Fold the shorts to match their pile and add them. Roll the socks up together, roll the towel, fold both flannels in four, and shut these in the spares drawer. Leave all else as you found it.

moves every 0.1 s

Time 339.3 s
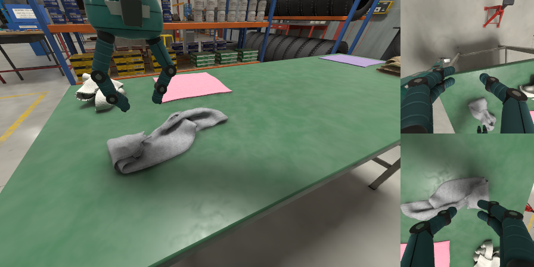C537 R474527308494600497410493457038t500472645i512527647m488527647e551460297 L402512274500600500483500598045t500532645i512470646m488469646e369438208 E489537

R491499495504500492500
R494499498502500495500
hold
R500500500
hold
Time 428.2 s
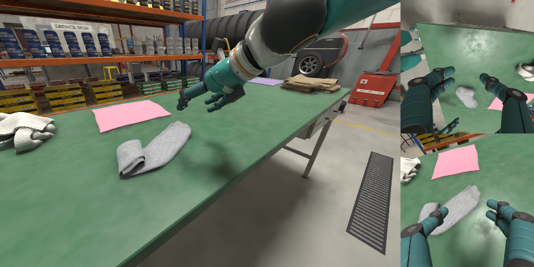C528 R498531338448564556580515558070t500456645i512543647m488543647e596466319 L409516273518597517432500573045t500532645i512470646m488469646e393446190 E457529

B505463500
B504462500
B504462501
B504464501
B504465500
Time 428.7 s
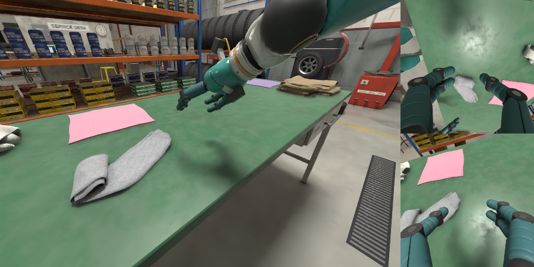C529 R498531338447564556580516558070t500456645i512543647m488543647e596466319 L409516273518597517432500573045t500532645i512470646m488469646e393446189 E457529

B504467500
B504469500
B504471500
B504473500
B503476500
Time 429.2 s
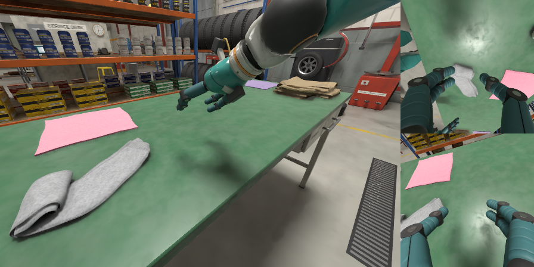C529 R498531338447564556580516558070t500456645i512543647m488543647e596466319 L409516273518597517432500573045t500532645i512470646m488469646e393446189 E457529

B502479500
B502482500
B502486500
B501489501
B501493501
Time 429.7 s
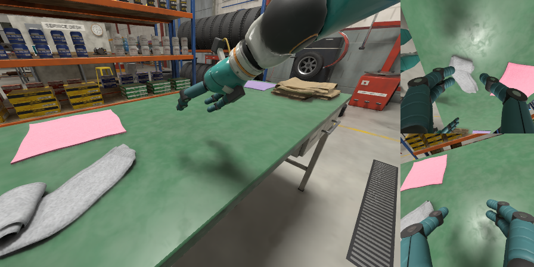C529 R498531338447564556580516558070t500456645i512543647m488543647e596466319 L409516273518597517432500573045t500532645i512470646m488469646e393446189 E457529

B501497500
hold
hold
hold
hold
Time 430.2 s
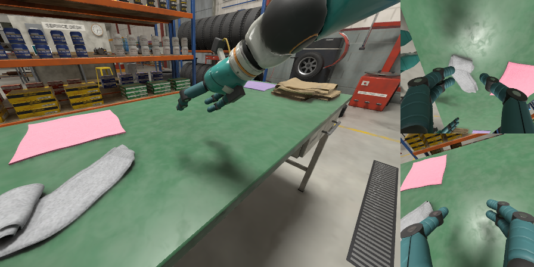C528 R498531339448564556580515558070t500456645i512543647m488543647e596466319 L409516273518597517432500573045t500532645i512470646m488469646e393446190 E457529

hold
Lt500494502i500502502m500502502
Lt500477503i500507506m500508506
Lt500455499i500514508m500514508
Lt500440487i500519507m500519507
